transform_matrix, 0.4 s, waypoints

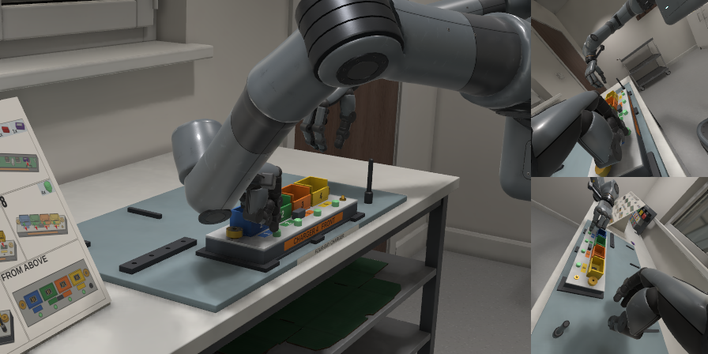R 510 -179 121, 0 1 -100, 47 88 1, 26, tips 17 26 123, 25 68 125, 6 68 124, -13 40 67. L 449 167 66, -4 -36 -93, -7 93 -36, 0, tips 24 -44 81, 23 -46 123, 6 -44 75, -13 -40 67. Base. Camera -139 1297 476, 45 -85 -26, -88 -48 4
right matrix: -0.883 0.469 0.002 0.510 0.469 0.883 0.010 -0.179 0.003 0.010 -1.000 0.121; gripper: 0.026; thumb: 0.017 0.026 0.123; index: 0.025 0.068 0.125; middle: 0.006 0.068 0.124; ring: -0.013 0.040 0.067
left matrix: -0.997 -0.067 -0.043 0.449 -0.047 0.930 -0.363 0.167 0.064 -0.360 -0.931 0.066; gripper: 0.000; thumb: 0.024 -0.044 0.081; index: 0.023 -0.046 0.123; middle: 0.006 -0.044 0.075; ring: -0.013 -0.040 0.067
base: 0.000 0.000 0.000

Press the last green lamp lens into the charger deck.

right matrix: -0.879 0.476 -0.005 0.512 0.476 0.879 0.012 -0.178 0.010 0.008 -1.000 0.120; thumb: 0.017 0.025 0.123; ring: -0.013 0.040 0.066
left matrix: -0.997 -0.061 -0.047 0.449 -0.041 0.936 -0.351 0.168 0.065 -0.348 -0.935 0.044; thumb: 0.024 -0.044 0.080; index: 0.023 -0.048 0.124; ring: -0.013 -0.040 0.068
base: 0.000 0.000 -0.001
